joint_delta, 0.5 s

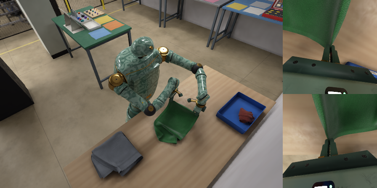R joints 72 -8 -84 98 111 -130 137, 321 112 900, 2 -1 -100, 19 -98 1, 4. L joints 84 27 -83 80 112 -107 -84, 556 150 899, 0 0 -100, -17 99 0, 4. Torso joints 309. Base. Camera 838 -603 1975, -53 40 -75, 66 75 -6

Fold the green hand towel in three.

R613577537595671448467499 L587496490512596451649496 B500500500
